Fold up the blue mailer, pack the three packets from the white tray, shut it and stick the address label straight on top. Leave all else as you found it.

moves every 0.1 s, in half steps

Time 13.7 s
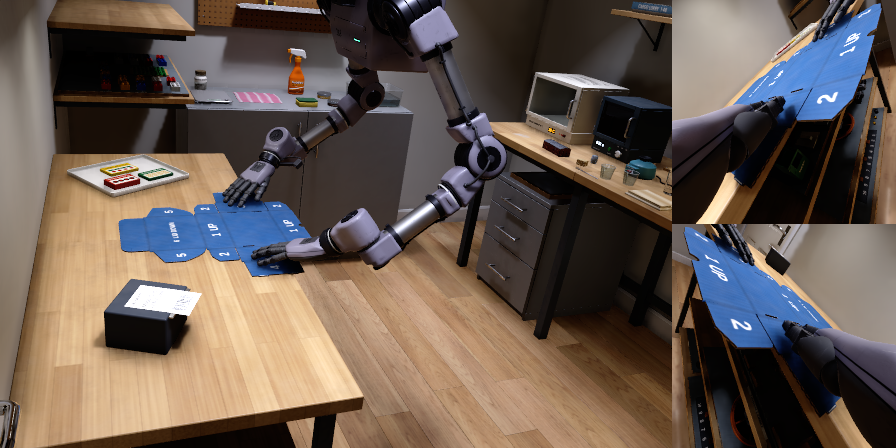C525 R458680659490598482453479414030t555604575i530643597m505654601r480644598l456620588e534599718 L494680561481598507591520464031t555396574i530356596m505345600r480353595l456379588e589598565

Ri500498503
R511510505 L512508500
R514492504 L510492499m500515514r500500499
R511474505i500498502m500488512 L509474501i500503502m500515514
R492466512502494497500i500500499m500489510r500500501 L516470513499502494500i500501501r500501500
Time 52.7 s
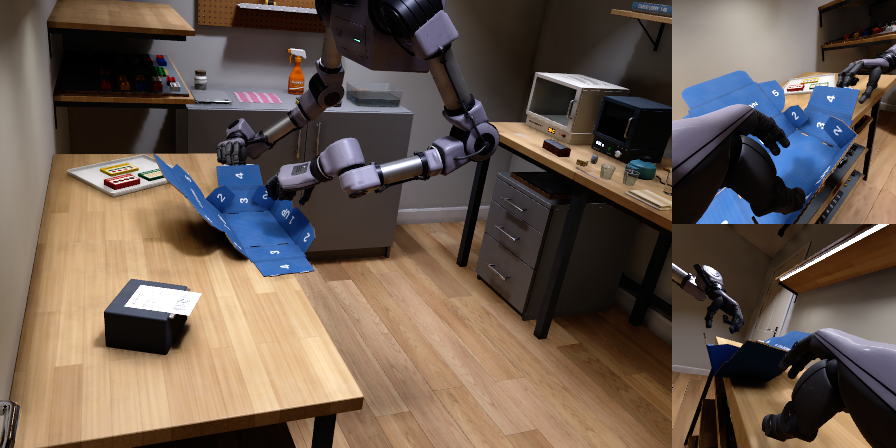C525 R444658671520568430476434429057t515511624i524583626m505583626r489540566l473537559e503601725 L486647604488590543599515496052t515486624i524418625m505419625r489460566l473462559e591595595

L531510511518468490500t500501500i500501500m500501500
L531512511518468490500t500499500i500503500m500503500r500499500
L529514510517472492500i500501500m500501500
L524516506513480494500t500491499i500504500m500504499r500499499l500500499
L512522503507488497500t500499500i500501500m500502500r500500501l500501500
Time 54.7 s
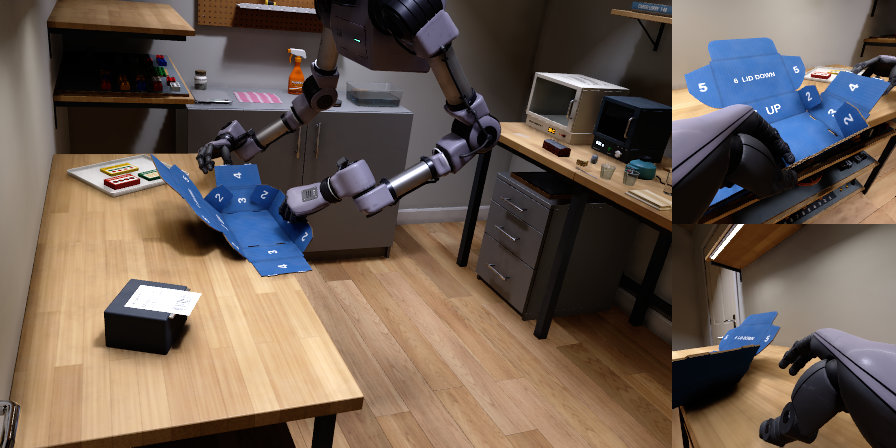C525 R429659668526559424432455442070t515504624i524589626m505589625r489540566l473537559e498603721 L489659605482584552597507522006t515465625i521444626m505444626r489460566l473462560e593592601

R469500475502522471500t500496500i500504500m500504500 Lt500495500i499506500m500505500
R466498468502524471500t500499500i500501500m500501500 Lt501493498i500505498m500504498r500500499
R463494462501524469500t500497500i500503500m500503500 L496500499t502481493i499509496m500508495r500500497l500500498
R465494458501524469500t500499500i500501500m500501500 L489498495501502498500t504472487i499514493m500513492
R465494455501524472500t500496500i500504500m500504500 L474498488502504497500t503473487i499515493r500500497l500500497
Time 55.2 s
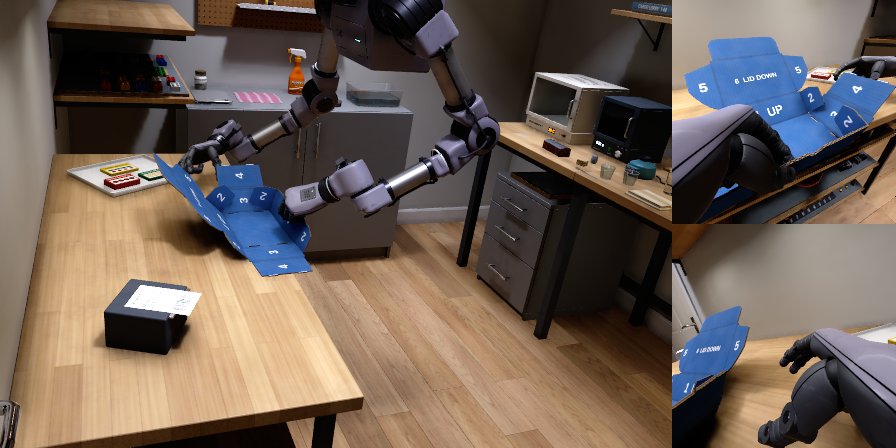C525 R420658658525553419412477458076t515502624i525592625m505592625r489540566l473537559e498605717 L488659605483583553597506522000t515460624i521447625m505447624r489460564l473462558e592592600

R468494458500524474500t500498500i500501500m500501500 L458496480502504494500i499517492m500513493r500500497
R474496464501520477500t500497500i500503500m500503500 L449496476502504494500l500500498
R478496471500516481500t500494500i501506500m500506500 L446496477502506494500i499516493m500511494r500500497l500500498
R486496481500510488500t500492500i501507500m500509500 L460498484t502481492i499512495m500507496l500500498
Rt501491499i501509499m500510500 L478500490r500499497l500499498
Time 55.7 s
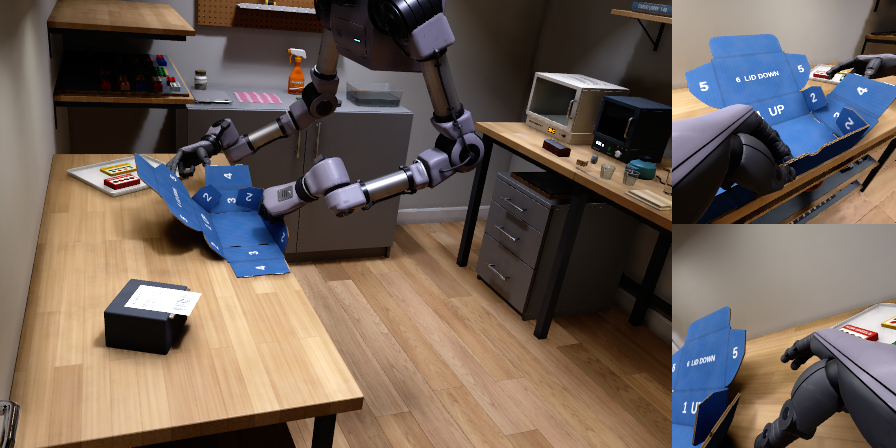C525 R414657651522549416405493471094t514492624i525601625m505602625r489540566l473537559e498607713 L477658600488583554598502518000t515461624i521447625m505448624r488459560l473462554e583601591

L492504497t503479491i499513495m500508496r500499497l500499498
L497506501t503478490i499513494m500509495l500499498
Lt502481492i499512495m500508496r500499498l500499498
Rt500499500 L500502500
Lt503477490i499513494m500509495l500499499
Lt503475488i499515493m500511494
Lt504473488i499516493
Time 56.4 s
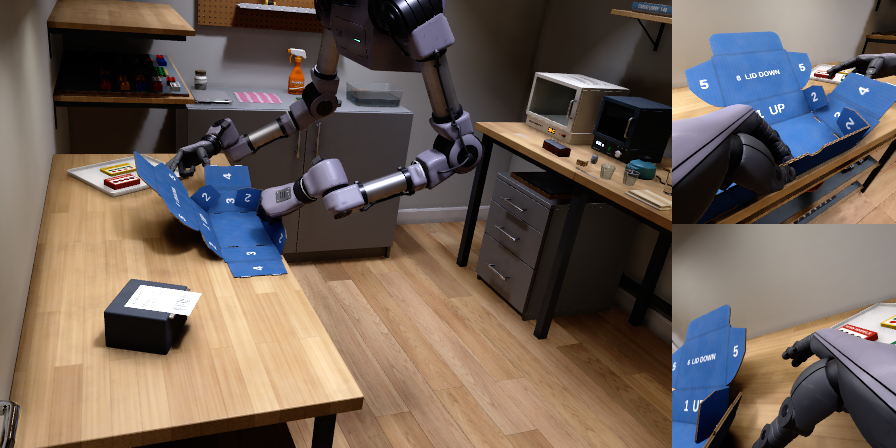C525 R414657651522550416405493471096t515488623i526606624m505606625r489540566l473537559e498607713 L476659599488583554598502518000t515460624i521447625m505448624r488457556l472460551e582602590

hold
R498500499
R497500498
R495500497
hold
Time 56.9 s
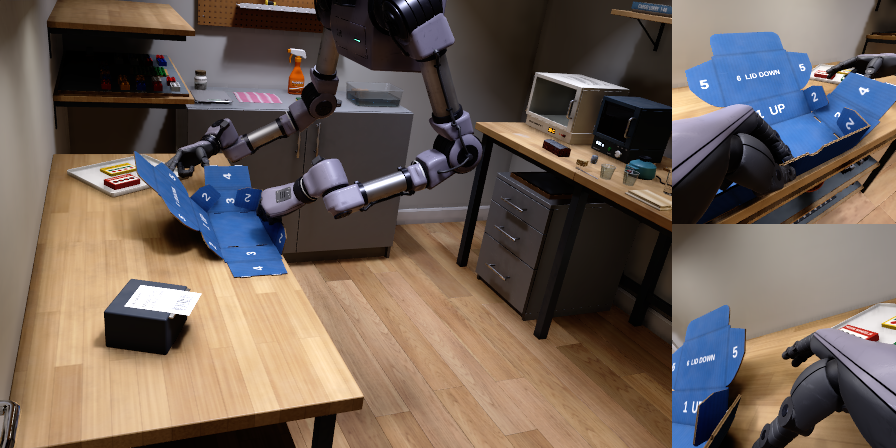C525 R414657650522550416405493471096t515488623i526606624m505606625r489540566l473537559e498607712 L476658599488583554598502518000t515460624i521447625m505448624r488457556l472460551e582602590

hold
hold
R507500478501500498500 L502506501
R514500457502502494500 L502508501
R515496448504502483500 L502512501
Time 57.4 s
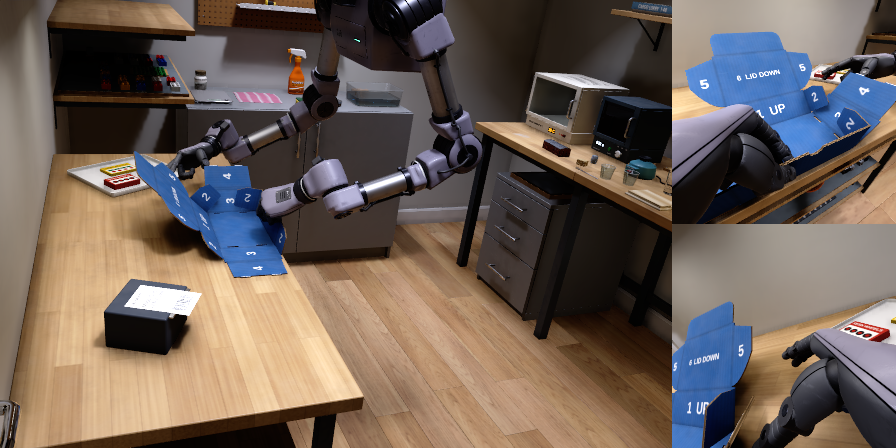C525 R416657645523549416404496472096t515488623i526606624m505606625r489540566l473537559e499608710 L476659599488583554598502518000t515460624i521447625m505448624r488457556l472460551e582602590

R511490454506502476500 L502512501
R507486457506498473500 L502512501
R507488457505494474500 L502512501
R508490455501490479500
R510492456499486487500
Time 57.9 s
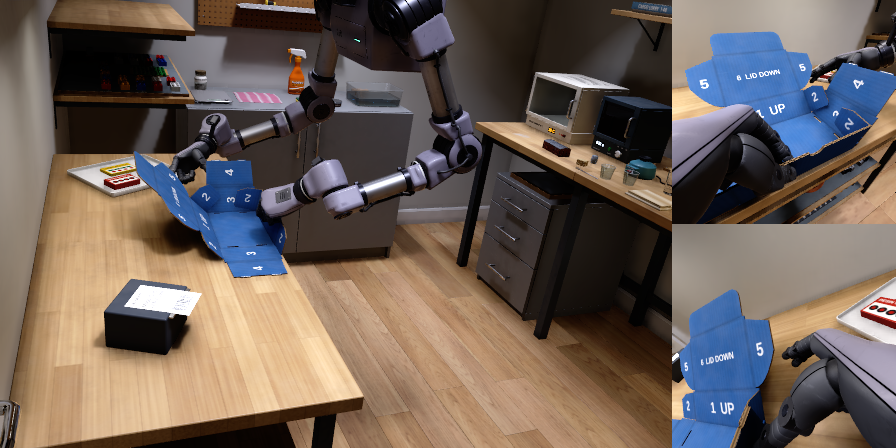C525 R418654633537546419407517468096t515487623i526606624m505606625r489540566l473537559e496609706 L476659599488583554598503518000t516461624i521448625m505448624r488457556l472460551e582602591

R516494458498482492500 L502512501
R520492463498482496500 L500512500t502473487m500510495
R529488478497488505500 L497512498
R536484492496496514500t500501500 L494512498t503472487i499515493m500511494
R544482505494502517500 L494512498
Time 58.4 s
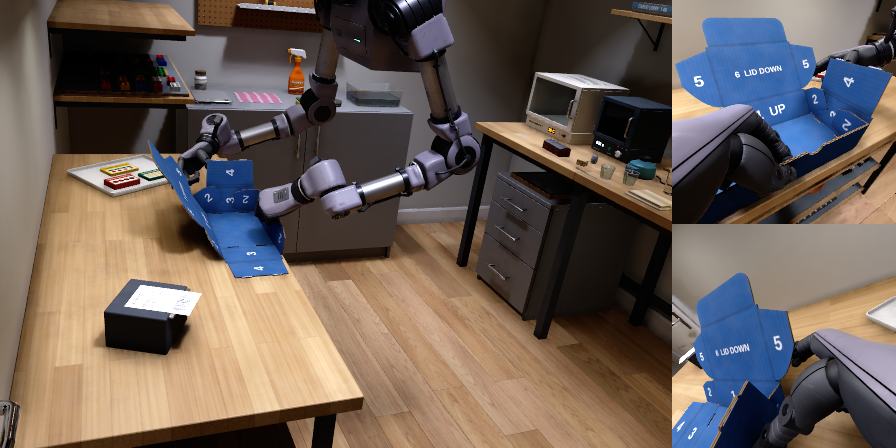C525 R425651627543546422410513458096t515488623i526606624m505606625r489540566l473537559e497610702 L474659599488583555598502518000t516461624i521448625m505449624r488457556l472460551e581602590

R546482511492506519500 L492512497
R551484514494508517500
R550486511495510511500 L497512498
R545490508498512506500
R534492499498516503500i500499500
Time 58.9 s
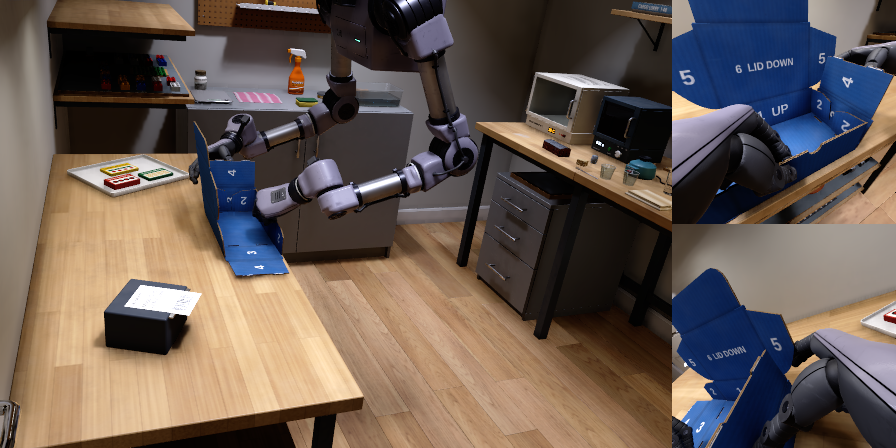C525 R437647630531547417406501466096t515489623i526606624m505606625r489540566l473537559e514608707 L473659598489583555598502518000t516461624i521448625m505450623r488457556l472459551e579603589

R522492488501524498500t501499499 Lm500508495
R512494482502530497500 L502512501
R505502482501526503500t501499499
R503512485496520509500t501498499i500499501
R502520489495512516500t502497499
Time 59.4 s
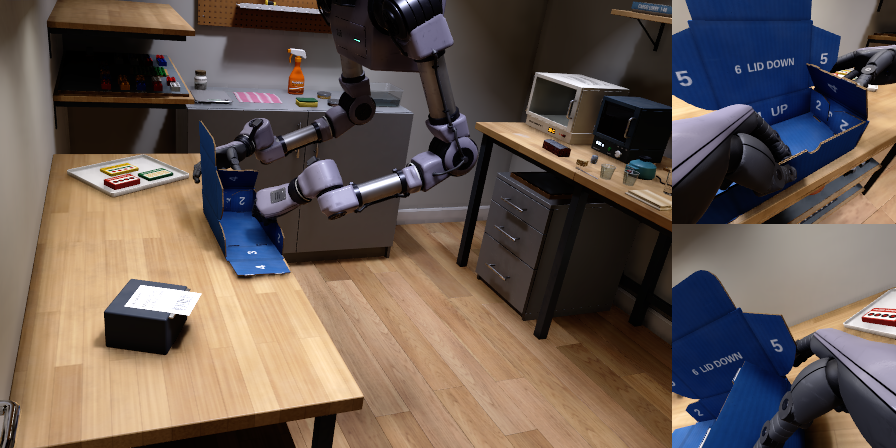C525 R438647627512547412401498486096t516485621i526606624m505606625r489540566l473537559e527607702 L473659598488583555598502518000t516461624i521448625m505450623r488457556l472460551e579603589

R503524495496504517500i500499500
R504520498498502513500t498499500
hold
R504508498501500503500t493500500i500499500
Rt492501500i500497501
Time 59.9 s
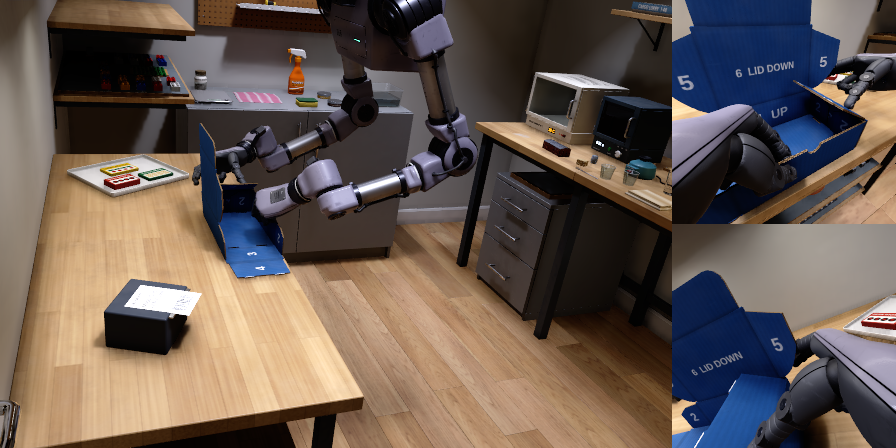C525 R438650626508546411401492487096t520484621i526605624m505606625r489540566l473537559e529607698 L473659598488583555598502518000t516461624i521448625m505450623r488457556l472459551e579603589

Rt491501499i500496501
Rt490501499i499495502
Ri499495502
Rt491500500i499494502
Rt491500500i499495501
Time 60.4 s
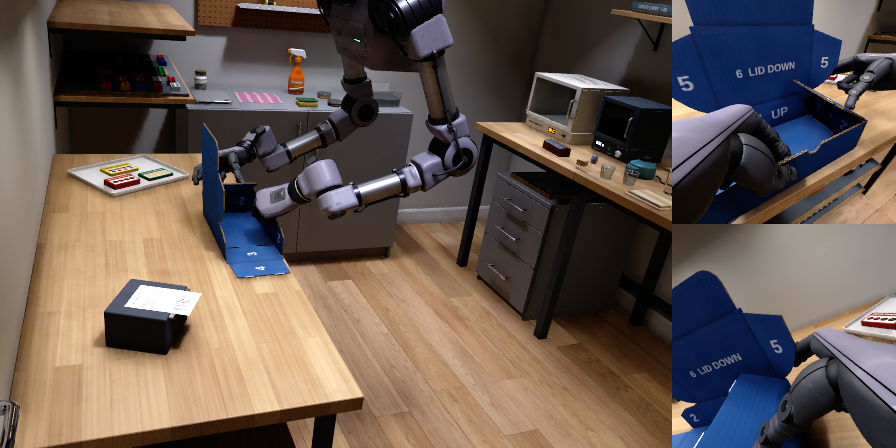C525 R438650626508546411401492487096t517484621i525598626m505606625r489540566l473537559e529607698 L473659598488583555598502518000t516461624i521448625m505450623r488457556l472459551e579603589

hold
Rt491501499i500497500
Ri500499500
Rt491501499
hold
hold
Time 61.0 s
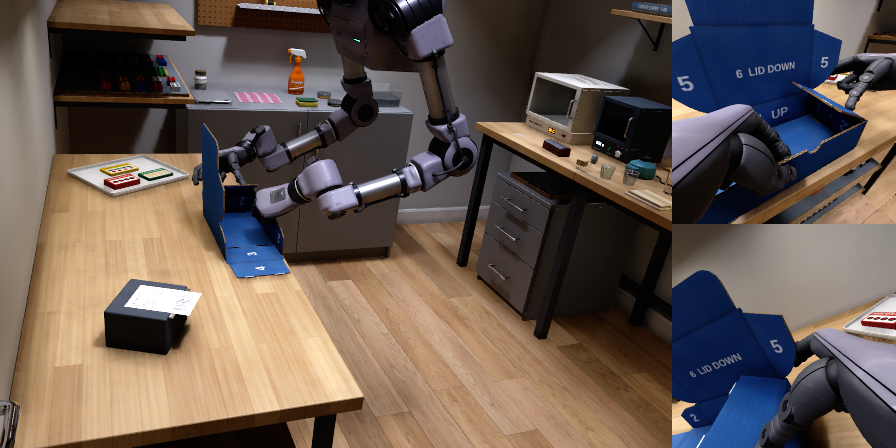C525 R438650626508546411401492487096t515483620i525596626m505606625r489540566l473537559e529607698 L473659598488583555598502518000t516461624i521448625m505450623r488457556l472459551e579603589

Rt491501500
hold
Lt501472486m500507496
Rt492502500i500499501
hold
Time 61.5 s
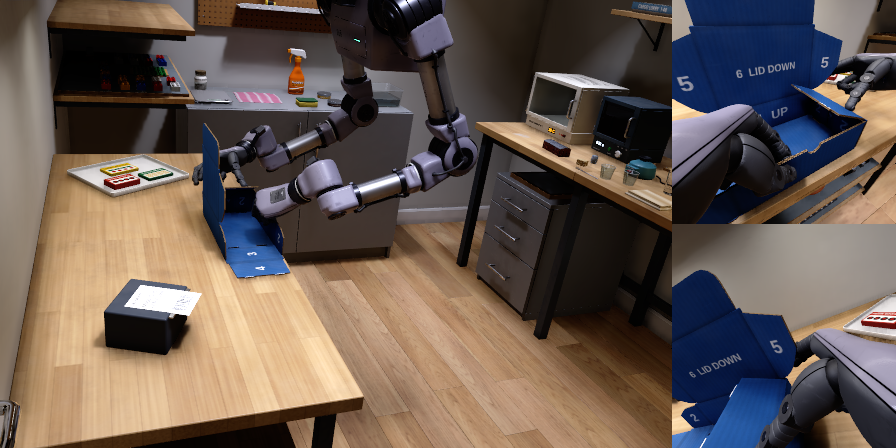C525 R438650626508546411401492487096t515483621i525597627m505606625r489540566l473537559e529607698 L473659598488583555598502518000t516461624i521448625m505450623r488457556l472459551e579603589

Rt492502499
hold
Ri500500499
Ri500501499
R504506498i500503499
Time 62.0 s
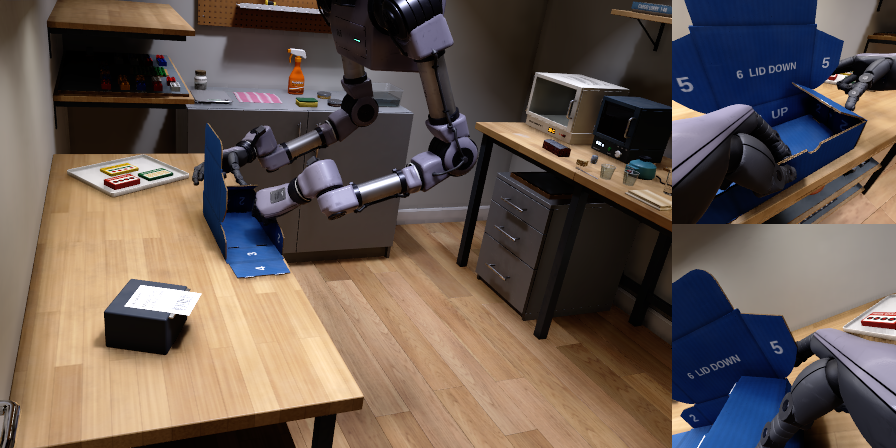C525 R438650626508546411401492487096t514484620i525597626m505606625r489540566l473537559e529607698 L473659598488583555598502518000t516461624i521448625m505450623r488457556l472459551e579603589

hold
L502508501
Rt493501500 L500500500500500500500t501475489i499514494m500507497
Ri500499500 L498498499t500488496i499507498m500503499
Rt494501500 Lt501500500i500501500m500500499
Lt501500500i500500499
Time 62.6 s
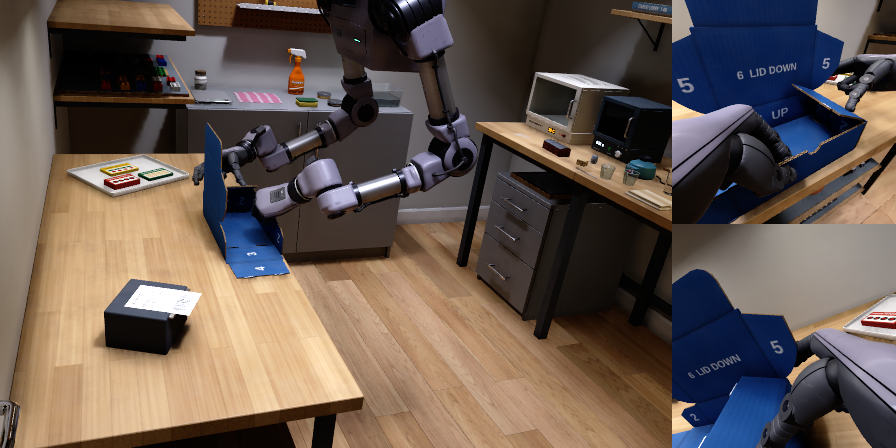C525 R438650627508546412401492487096t514484620i525598626m505606625r489540566l473537559e529607698 L473658598488583555598502518000t515462624i521447626m505449624r488457556l472460551e579603589

Ri500499501 Lt500500499i500499499m500499499
Ri500498501 Li500499500
Lt500499499i500499500
Rt495501500 Lt500502500i500496500m500496501
hold
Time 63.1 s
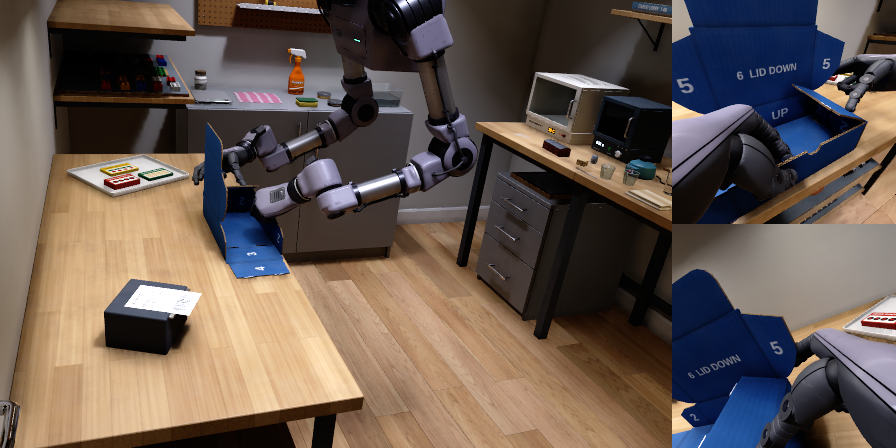C525 R438650627508546412401492487096t514484620i525597627m505606625r489540566l473537559e529607698 L472658598488583555598502518004t515464624i521445625m505447623r488457556l472460551e579603589

Ri500501500 Lt500502499
Rt495500500 L503500499t500501500m500498500r500501502l500501501
Ri500501499 L503496499t500502500i500496500m500495501r500501505l500501504
Rt495501500i500501499 L504490498t500502501r500501505l501502505
Ri500502499 L501468498t500501501m500496501r500501506l500502506
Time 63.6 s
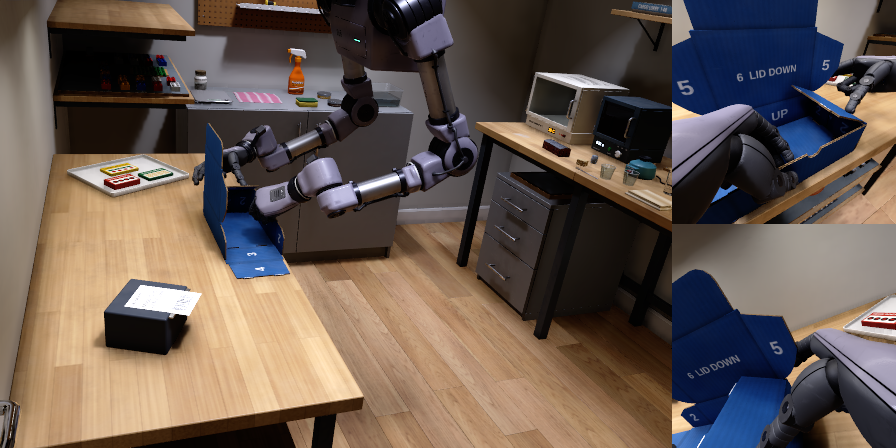C525 R438650626508546412401492487096t514483620i525599626m505606625r489540566l473537559e529607698 L473657598488583555598502518013t515467624i522439625m505441625r488459560l473461555e579603589

Rt496502500 L501440498r500501505
L490434508509502501500r500501504l500500503
Ri500499500 L478450519519506500500
Rt495500500i500498501 L464464529532510502500l500500501
Rt495501500i500497501 L461474534539512502500
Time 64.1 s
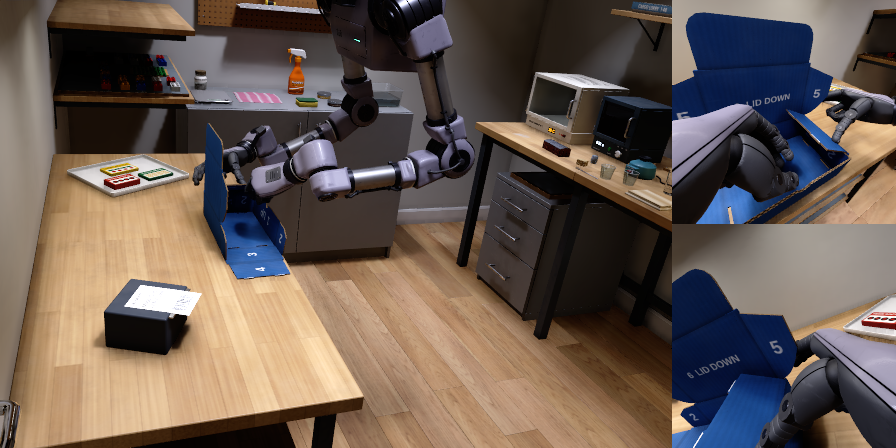C525 R438650626508546412401492487096t515483620i525600626m505606625r489540566l473537559e529607698 L469644602490576565599501514014t515468625i522438625m505439625r489460566l473462559e576605588

Ri500497501 L461482546541512503500
Ri500496501 L460488558541512503500
Rt496501500 L468494556534510503500
L477500542523506501500
Ri500499500 L489514524512504500500
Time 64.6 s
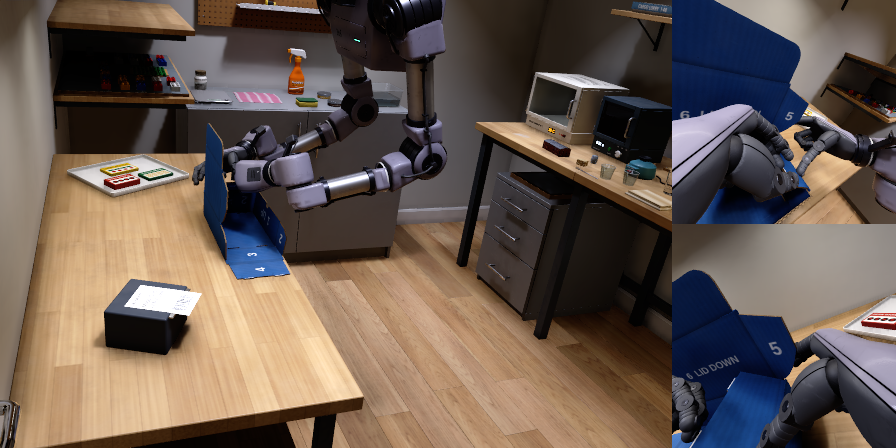C525 R438650626508546412401492487096t514482619i525596627m505606625r489540566l473537559e529607698 L459639615495551586600500505012t515468625i522438625m505444622r489460566l473462560e562608595

L501536510m500494504
L506550502m500491506
Rt499502501 L511558498m500488507
R499498490t499502501 L509548497m500487506
R489486488t499503502i500498501m500498500 L509538501m500486506
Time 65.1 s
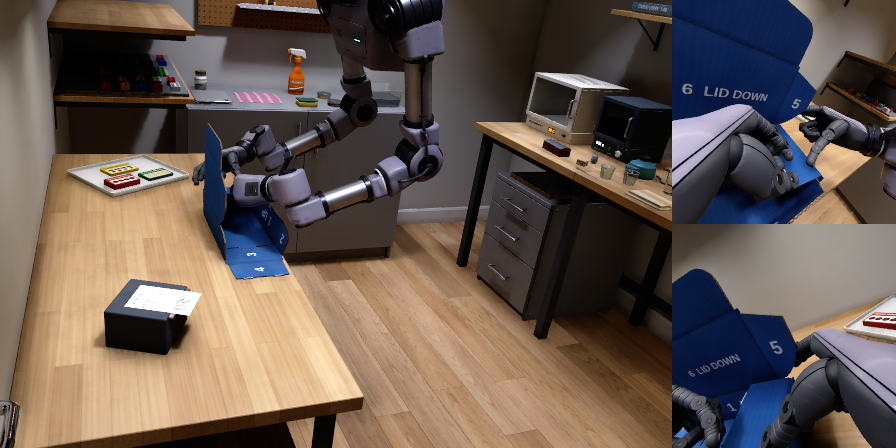C525 R438650626509547412401492486096t512482619i525596627m505606625r489540566l473537559e528607699 L460649614496550587600500504012t515468625i522438625m505443623r489460566l473462560e560609592

R476484508500498507500t500503502 L502520504m500487505
R466492538500492512500t503507504i500499501m500499500 L499508502m500494502
R466504564502486518500t503507504i501505499m500497500 Lm500503499
R470508569504482524500t502509503m500498500 Lm500505499
R478508555506478528500t501514503i500499500m500494501r500500498l500501498 Lm500505498
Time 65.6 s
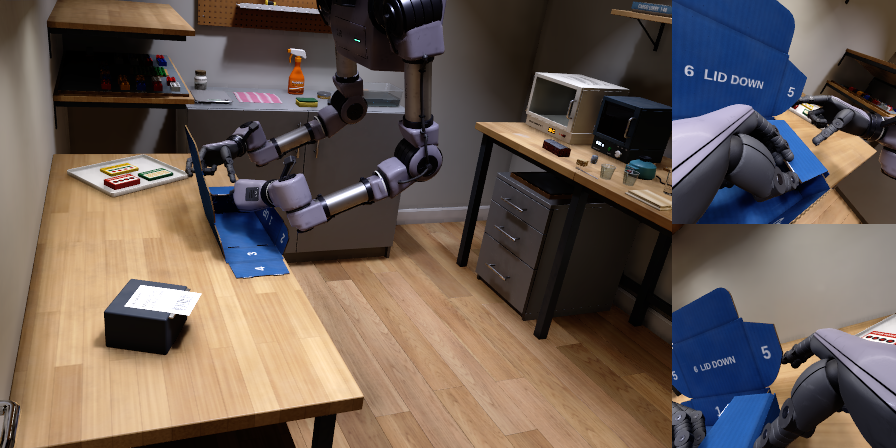C525 R431648636511549413405480477094t514492624i525599627m505603625r489540566l473537559e519608707 L460651615496549587600500504016t515468625i522440625m505435627r489460566l473462560e560609593

R490504529506478528500t501522503i500492501m500490500r500500497l500500497 Li500498501
R500504514504478527500t501522502i499490501m500489500r500500497 Lm500502498
R505504510504478527500t500492498i501506498m500502499r500500502l500500502 Lm500502499
R504504512505476529500t500487497i501506498m500502500l500500503 Li500497501
R505502510505476529500t500489498i500503499m500499500
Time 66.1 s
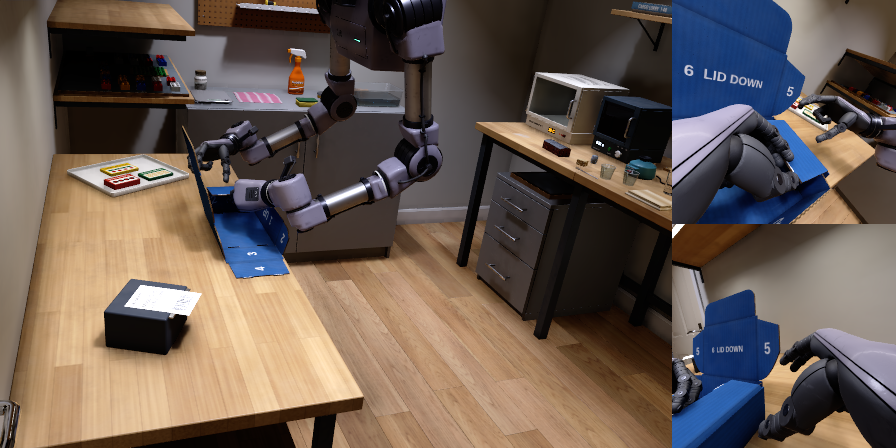C525 R430650642515556418419459457080t515502626i525597626m505597625r489540565l473538559e512607711 L460651615496549587600500504014t515468625i522440625m505439625r489460566l473462560e560609593

R506502509506476530500t500499499i500497499m500495500 Lm500501500
R506502509506476530500t500503500i500496500m500495500
R505502508506474530500i500497500m500495500 Li500497501
R507500504505474529500t500503500i500496500m500496500 Lm500499500
R508500498505474529500t500503500m500495500 Li500497501
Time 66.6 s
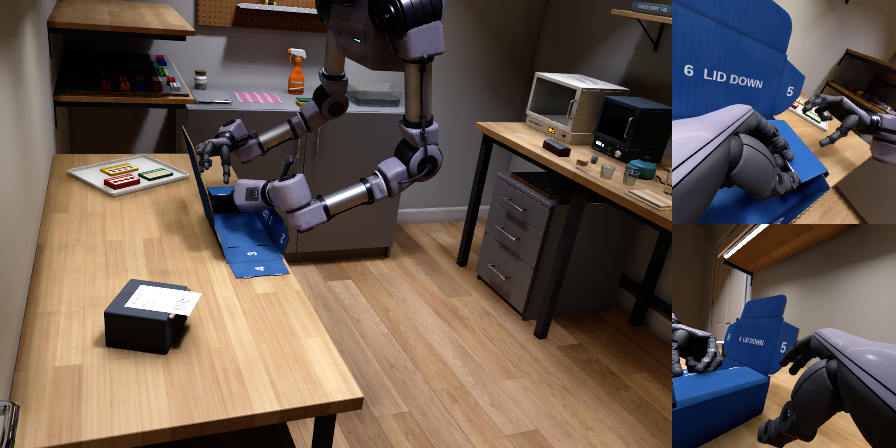C525 R432650644516564425445443439072t515503625i525592626m505589625r489540566l473538560e506607712 L460651615496549587600500504014t515468625i522439625m505440625r489460566l473462560e560609593

R510500492506474530500t500503500i500496500
R515500481507472533500t500503500i500496500m500496500 L501504498
R521498471506470535500t500504500i500496500m500496500 Lm500499501
R525498461506468538500i500496500m500495500 Li500497500
R527498458506468538500t500504500i500496500m500496500
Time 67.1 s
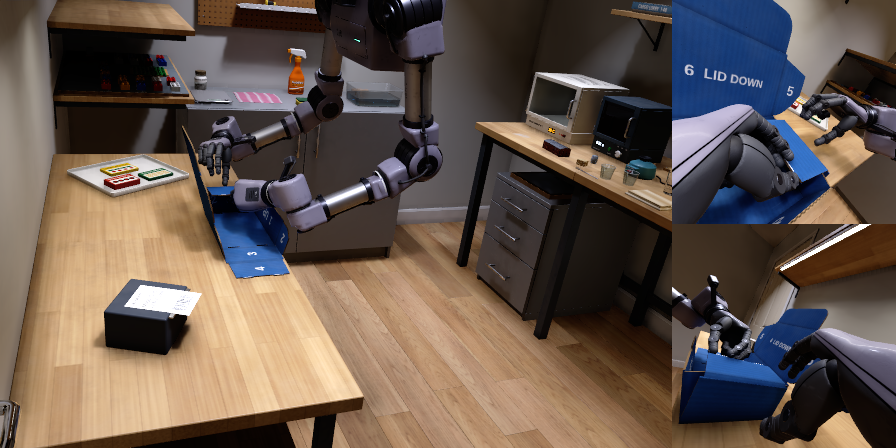C525 R436651639513573433482435426061t515508625i524585626m505582625r489540566l473538560e503608709 L460651615496549587600500504015t515468625i522438626m505439625r489460566l473462560e560609592

R525496459506472535500i500496500m500496500
R523498465506476528500t500503500i500496500
R517500478502484518500t500504500i500495500
R505500492
Rt500504500
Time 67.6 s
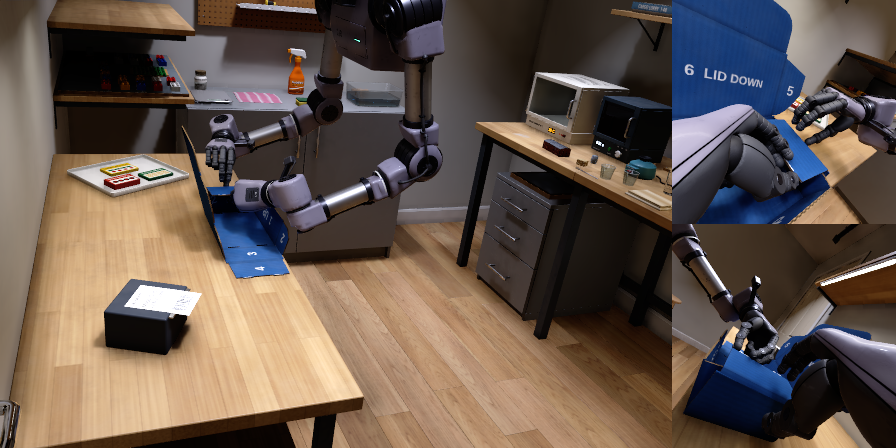C525 R441650631508577437509437423051t516513625i523578626m505578626r489540566l473538560e503610704 L460651615496549587600500504015t515468625i522437625m505438626r489460566l473462560e560610592

R500500500500500500500t500504499i500497499m500497499l500500499 Li500499501
R500500500t499500500i500502500m500502500l500500499
R493500510499508490500l500500501
R484500525498518477500t500499500i500502500m500501500l500500501 Li500499500
R478500541496524466500t500497500i500503500m500503500
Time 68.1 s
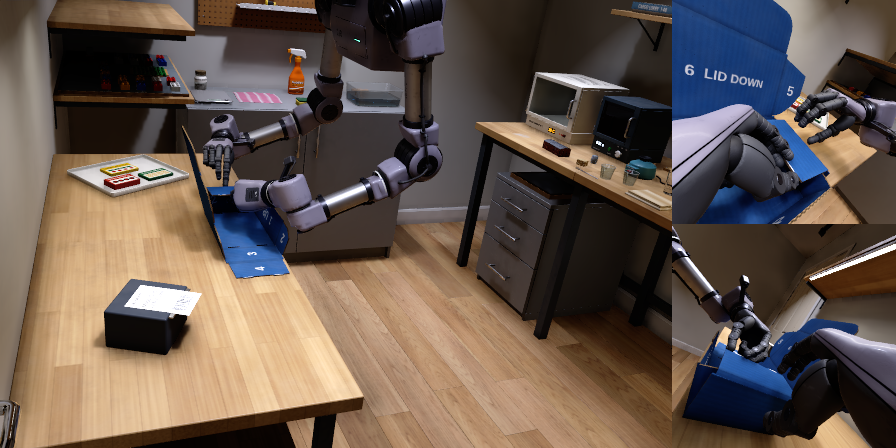C525 R439650635511576436496436423050t515514624i523579625m505579625r489540566l473538560e503609706 L460651615496549587600500504015t515468625i522438626m505438626r489460566l473462560e560610592

R475502546495528463500t500499500i500501500m500501500
R473502545495532461500t500496500i500503500m500504500 Lm500500499
R474502543496534459500t500499500i500501500m500501500
R477500535495532461500t500496500i500503500m500503500 Li500499500
R482500524495530463500t500499500i500501500m500501500 Li500500499
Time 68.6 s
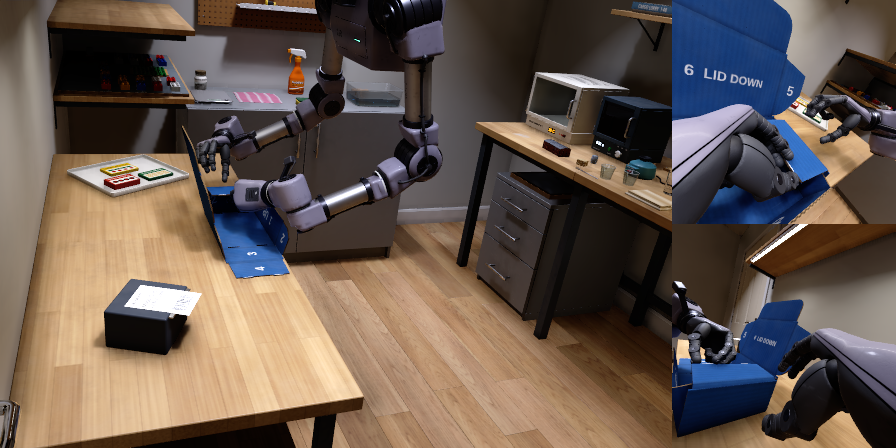C525 R433650645518567428454441434058t515510625i524583625m505583625r489540566l473538560e504607713 L460651615496549587600500504015t515468625i522438625m505439625r489460566l473462560e560610592

R483500511494528465500t500496500i500504500m500503500 Li500500499m500500501
R483500503494528465500t500499500i500501500m500501500 Li500501500
R482500498494528465500t500496500i500504500m500504500 Li500501501
R483498496497528465500t500499500i500501500m500501500
R483498494497528465500t500496500i500504500m500504500
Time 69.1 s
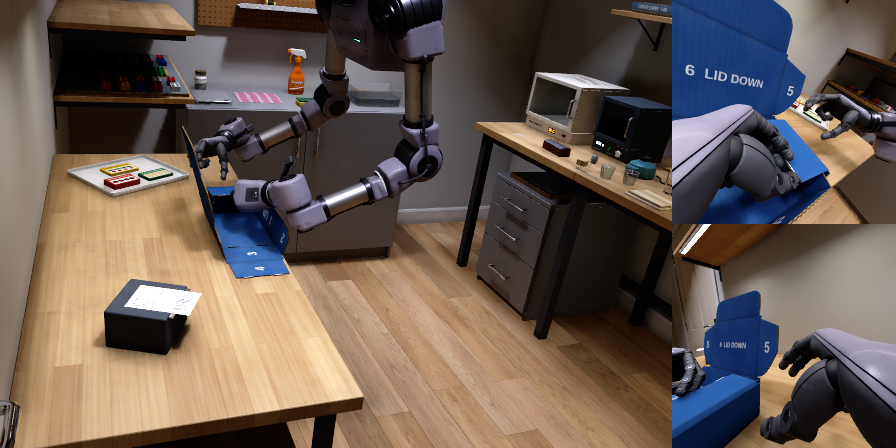C525 R428649645519558421422459452064t515507625i524586625m505586625r489540566l473538560e507607714 L460651614496550587600500504014t515468625i522438626m505439625r489460566l473462560e560610592

R483498494496526466500t500499500i500501500m500501500
R484498492495526468500t500496500i500504500m500504500 Lm500499500
R485496490496526469500t500499500i500501500m500501500
R490494486496526466500t500496500i500504500m500504500
R492492483495526463500t500498500i500501500m500501500
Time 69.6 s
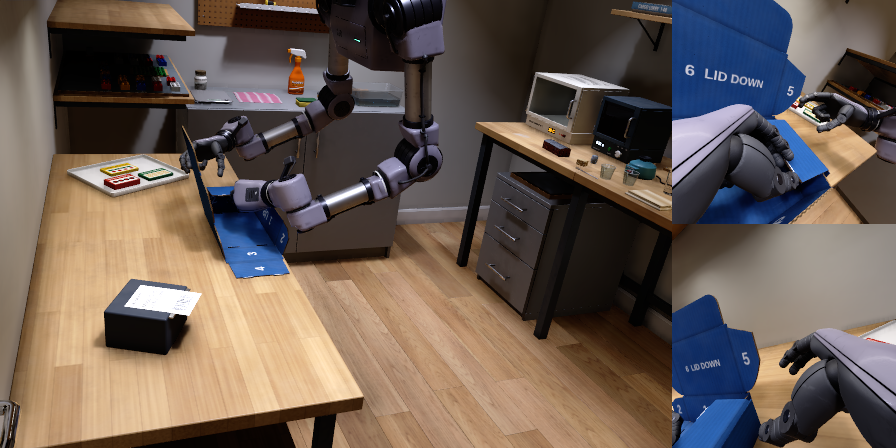C525 R424648642516549414405485474073t515503625i525591626m505591625r489540566l473538560e511607712 L460651614496550587600500504015t515468625i522438626m505439625r489460566l473462560e560610592

R495494478495526468500t500495500i500504500m500504500
R500494471496524476500t500493500i501507500m500507500 Li500501499
R511498457500522486500t501491500i501509500m500510500
R522502440501522496500t501492499i501508500m500509500
R529506438499522504500m500505500
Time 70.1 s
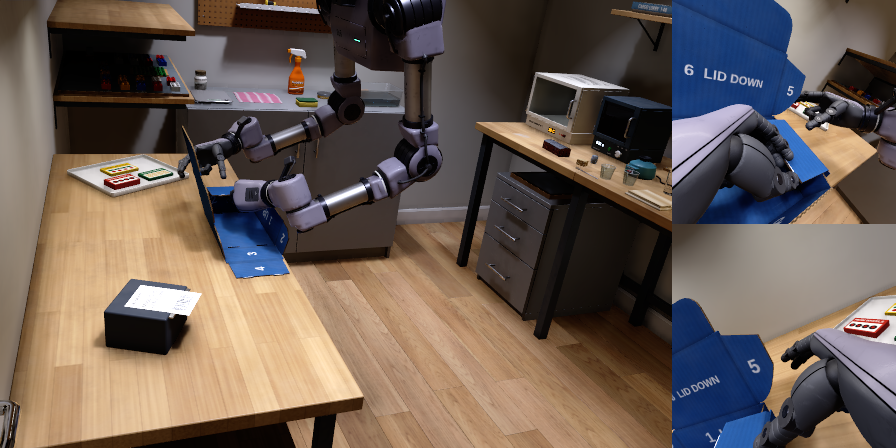C525 R426647631504545411400499495095t515492624i526602625m505602625r489540566l473538560e519608705 L460651615496550587600500504014t515468625i522438625m505439625r489460566l473462560e560610592

R528508446500520512500 Li500501500
R519508467500514512500 L502490501
R510506480500508507500 L500476500i500501500m500499500
R505504492 L504464493t500501500
R504502498499500502500 L510462485496498499500
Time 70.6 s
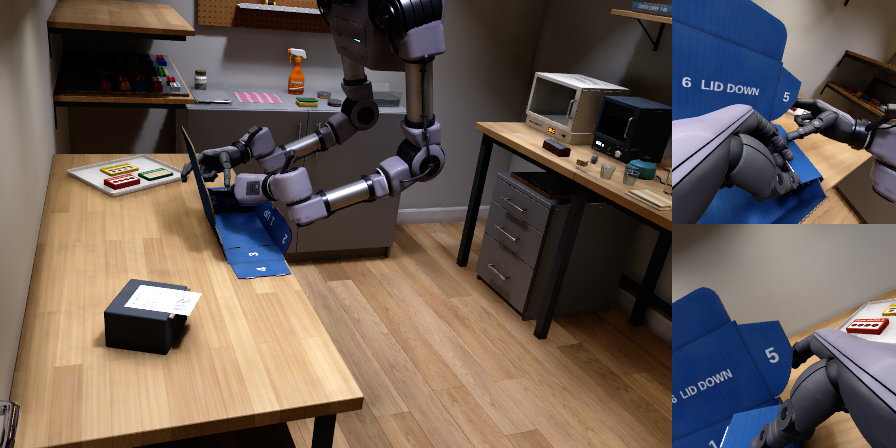C525 R429648624493545411400492504096t518490624i526603625m505603625r489540566l473538560e529608692 L461646613496550586600500504015t515468625i522439625m505438625r489460566l473462560e561609592

R503504499t497501500 L522470474483494501500t500503500i500497500m500497500
L537484465464488500500t500500499i500499500m500499500
Rt495501500 L553500463452484500500t500503500i500496500m500497500
L566510469450482501500t500501500i500499500m500501500
Rt495501500 L566520476456484502500t500504500i500496500m500497500
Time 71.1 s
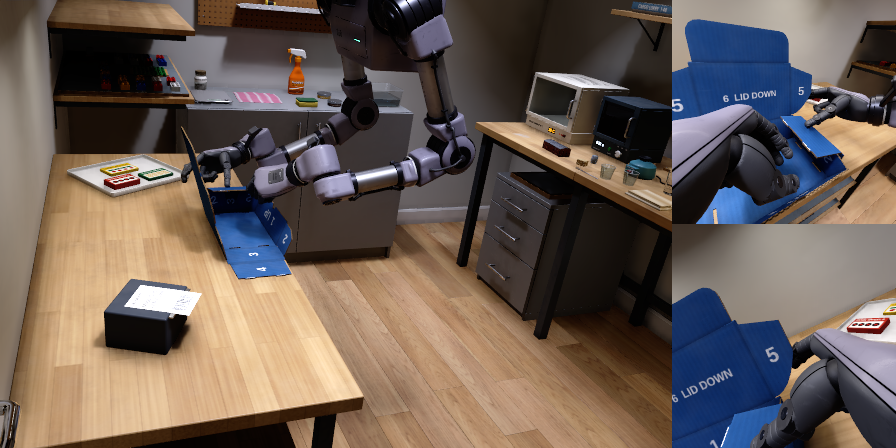C525 R429649624493544410400492504096t518491624i526603625m505603625r489540566l473538560e529608691 L473646604486577562599504516020t515471624i522435625m505436625r489460566l473462560e578603592

Rt494501500 L555528481467488503500t500501500i500499500m500499500
R500502500 L530540486483494501500t500502500i500498500m500498500
Rt493501499i500499500 L505552492493498500500t500499500i500500501m500501500
L491546496t500497500i500501500
L488534500t500492498i500503499m500503499r500500499l500500499
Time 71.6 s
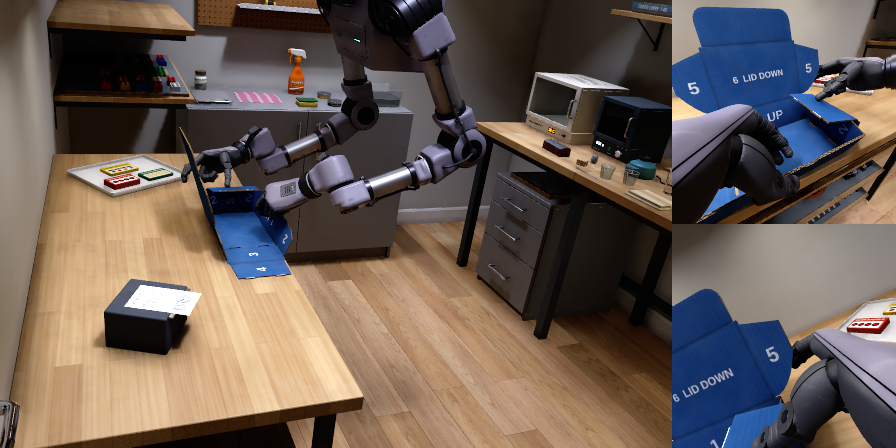C525 R429649624493544410400493504096t516491623i526602625m505603625r489540566l473538560e529608691 L477657601483584552598507520021t515470624i522434625m505435625r489460566l473462560e585599595

L493518500t500498500i500503500m500502500r500500501l500501500
Rt494503500i500501500 Lt500498500i500502500m500501500r500500501l500501500
Rt494505500 Lt501490498i500505499m500504499r500500498l500500499
L500500500t502483494i499507497m500507497l500500497
Rt494504501 Lt502481493i499508497m500508496r500500497
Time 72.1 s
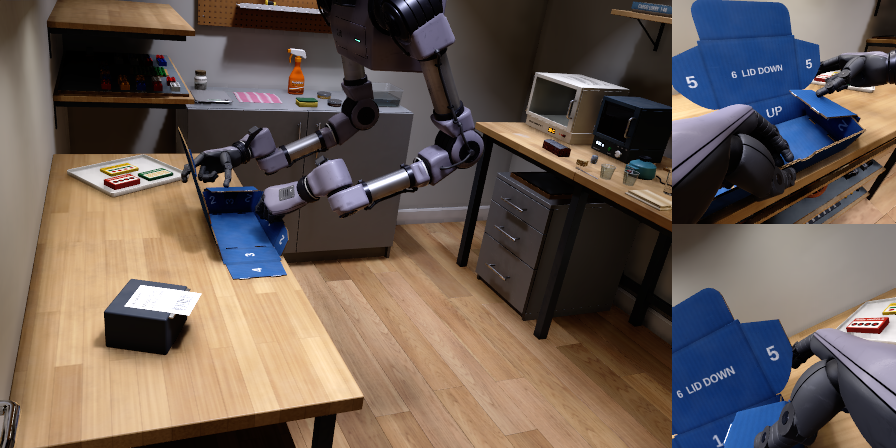C525 R429649624493544410400493505094t515495624i526604625m505603625r489540566l473538560e529608691 L476658601484584552598507520003t515460622i521442623m505442623r489460564l473463557e583600595

Rt494502500 Lt502483493i499507498m500507497r500500497l500500497
Ri500499500 Lt502484493i500506498m500506498r500500497
Lt503483493r500500497l500500498
Rt494501500i500499500 Lt503481492i499507498m500506498r500500497l500500498
Lt504479491i499508498m500508497l500499498
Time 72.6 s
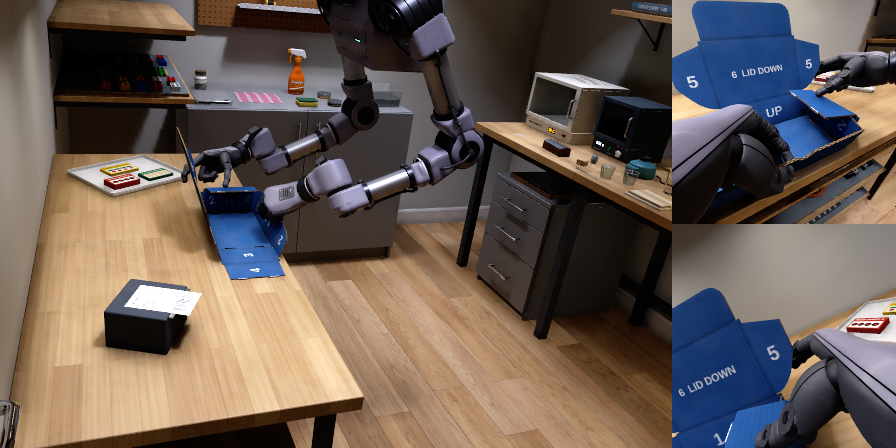C525 R429649624493544410400493504092t515496624i526602625m505603625r489540566l473538560e529608691 L476658601483584552598507520000t515459622i521445623m505444622r489460559l473463554e583600595

Li499509497m500509496r500499497l500499498
Lt504478490i499510496m500510496l500499498
Rt495500499
Lr500499499l500499499
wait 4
Ri500501500
hold
Rt496500500
hold
Ri500499500
